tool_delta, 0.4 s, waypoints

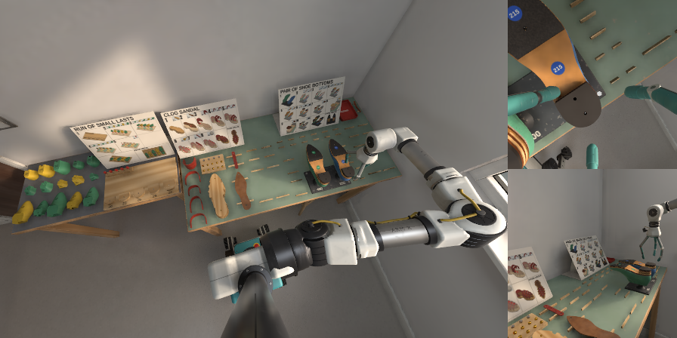R 526 913 408, 15 99 3, 66 -8 -75, 91, tips 0 -52 199, 45 26 200, -45 26 199. Base. Camera 1880, -1 91 41, 100 1 0

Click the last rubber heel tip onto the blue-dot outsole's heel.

R510507424500500500519t500491500i508504500m491505500 B500500500
